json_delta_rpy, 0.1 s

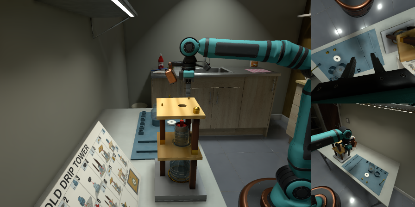R 621 14 293, -1 1 -100, -7 100 1, 44. Camera 586 912 562, 20 -92 -33, -98 -21 -2

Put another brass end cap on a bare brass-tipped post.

{"arm": {"position": {"x": 3.0, "y": -20.3, "z": -11.3}, "rotation": {"roll": 0.2, "pitch": 0.0, "yaw": -0.8}}}
